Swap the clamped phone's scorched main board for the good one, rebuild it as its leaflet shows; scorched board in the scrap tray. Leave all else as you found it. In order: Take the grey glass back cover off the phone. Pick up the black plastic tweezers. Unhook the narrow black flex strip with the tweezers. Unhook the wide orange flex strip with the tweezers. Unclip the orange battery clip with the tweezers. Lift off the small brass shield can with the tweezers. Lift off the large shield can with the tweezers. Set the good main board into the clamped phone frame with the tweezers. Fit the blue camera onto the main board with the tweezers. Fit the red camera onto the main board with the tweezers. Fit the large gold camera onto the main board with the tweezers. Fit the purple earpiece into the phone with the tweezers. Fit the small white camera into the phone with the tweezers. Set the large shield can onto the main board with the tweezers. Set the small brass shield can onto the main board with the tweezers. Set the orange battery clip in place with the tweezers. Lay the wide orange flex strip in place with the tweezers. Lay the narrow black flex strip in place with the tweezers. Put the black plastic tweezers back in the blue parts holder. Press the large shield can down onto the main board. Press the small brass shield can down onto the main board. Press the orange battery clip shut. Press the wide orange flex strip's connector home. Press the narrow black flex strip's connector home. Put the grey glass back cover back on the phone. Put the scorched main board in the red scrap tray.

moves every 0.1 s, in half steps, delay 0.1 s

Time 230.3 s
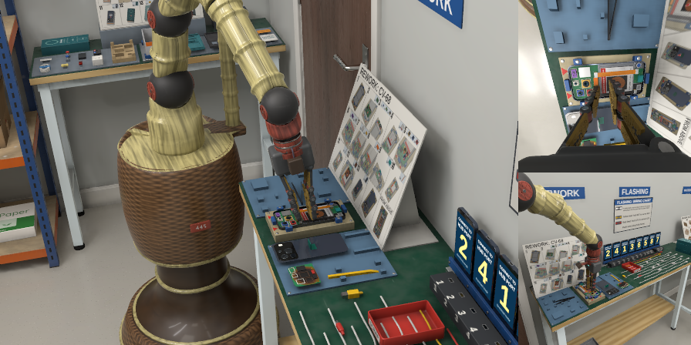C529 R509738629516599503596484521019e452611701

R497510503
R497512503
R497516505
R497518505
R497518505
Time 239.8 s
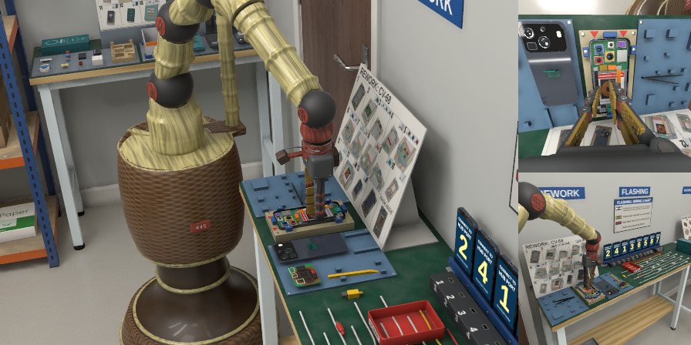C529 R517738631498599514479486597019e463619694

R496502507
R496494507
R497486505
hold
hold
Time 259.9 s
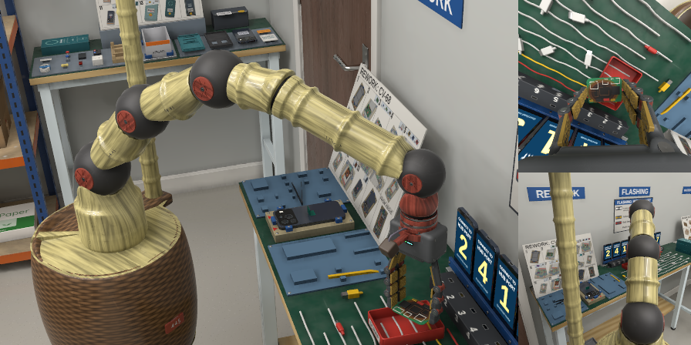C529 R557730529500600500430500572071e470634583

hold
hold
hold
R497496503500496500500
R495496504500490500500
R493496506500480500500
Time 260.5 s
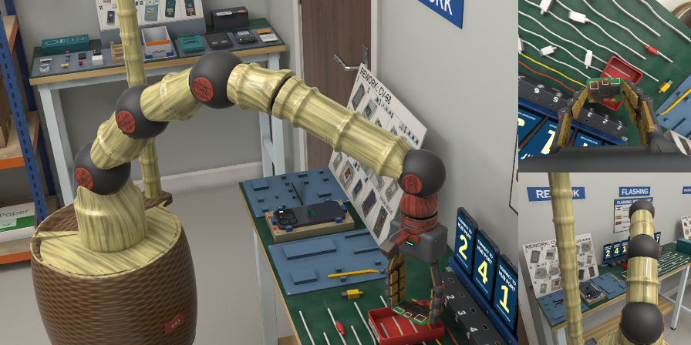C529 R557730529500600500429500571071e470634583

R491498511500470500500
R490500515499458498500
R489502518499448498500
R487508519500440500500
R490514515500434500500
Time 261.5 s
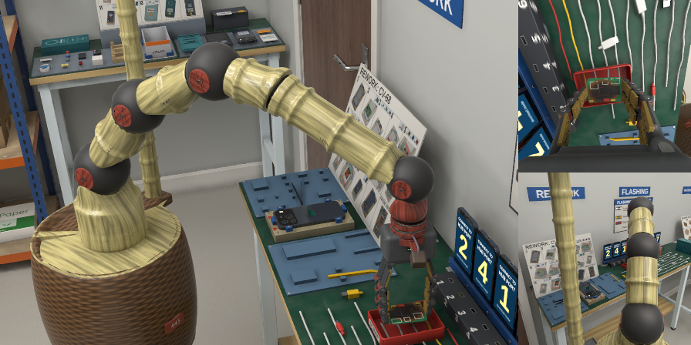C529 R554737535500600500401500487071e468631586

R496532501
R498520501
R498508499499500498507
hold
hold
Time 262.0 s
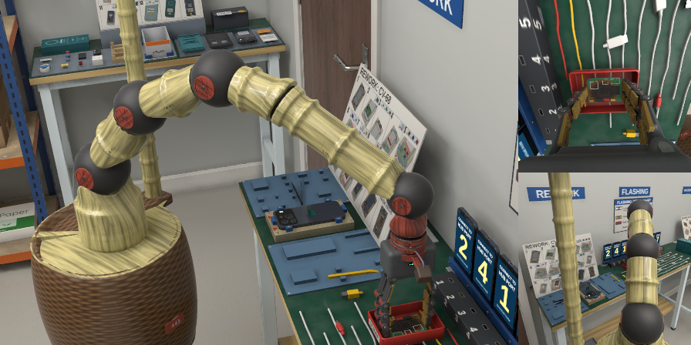C529 R554745535500600499402500479071e470634585

R498496501
R498498501
hold
hold
hold
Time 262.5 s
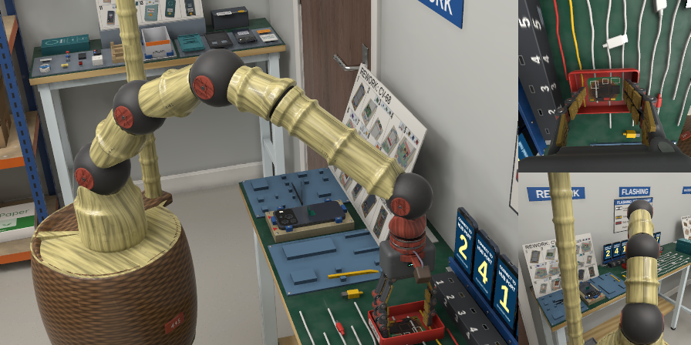C529 R554745535501600499402500479078e470634585

R498488501
R498476501
R498456499
R496440499
R498422499
R498414501
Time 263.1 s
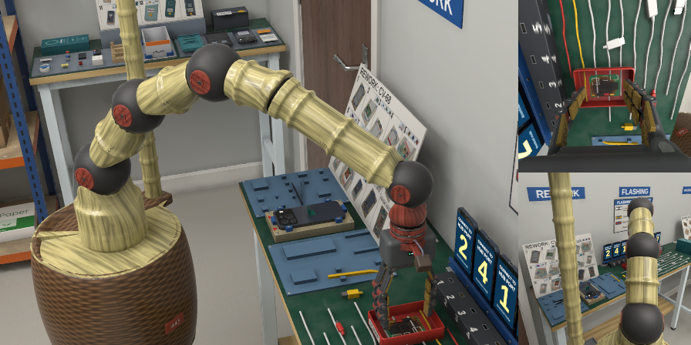C529 R554737535501600499402501479078e468631587

R498424501
R496448501
R498472499
R498488499
hold
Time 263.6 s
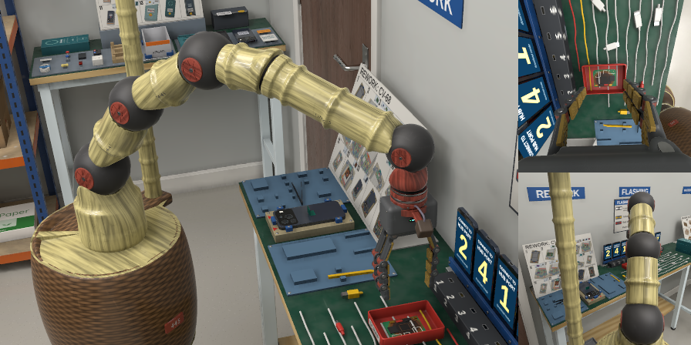C529 R554721535501600499402501479078e465626588

hold
hold
hold
hold
hold
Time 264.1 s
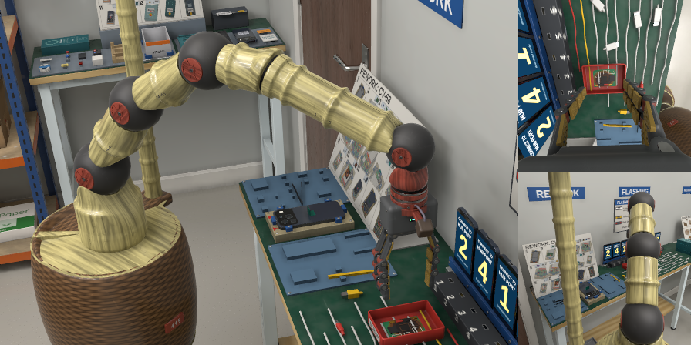C529 R554721535501600499402500479078e465626588

hold
hold
hold
hold
hold
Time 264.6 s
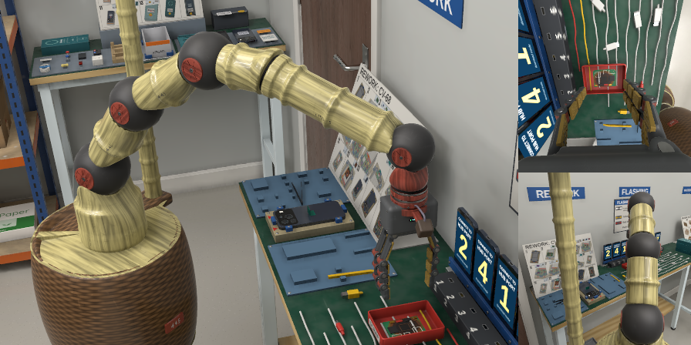C529 R554721535501600499402500479078e465626588

done
